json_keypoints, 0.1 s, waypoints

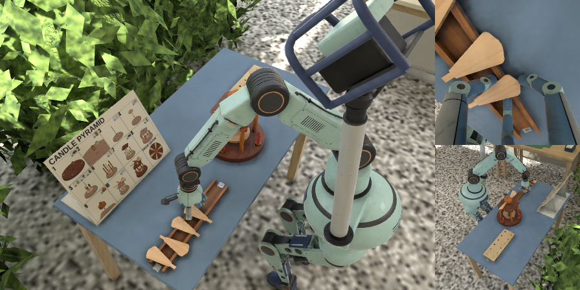R 364 338 23, 1 0 -100, 50 -87 0, 44, tips 0 -30 147, 25 15 147, -26 15 147. Base. Camera -83 868 1186, 35 -55 -76, -84 -54 1
{"arm": {"points": [363.0, 337.8, 143.3, 347.8, 365.7, 23.3, 379.6, 310.7, 23.3], "thumb": [0.0, -30.2, 146.6], "index": [25.5, 14.9, 146.7], "middle": [-25.5, 14.9, 146.6]}, "base": [0.0, 0.0, 0.000]}

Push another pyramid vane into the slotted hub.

{"arm": {"points": [363.1, 337.6, 143.7, 352.3, 358.1, 23.7, 375.5, 317.8, 23.7], "thumb": [0.0, -22.2, 143.6], "index": [14.5, 8.9, 142.7], "middle": [-14.5, 7.9, 142.6]}, "base": [0.0, 0.1, 0.000]}
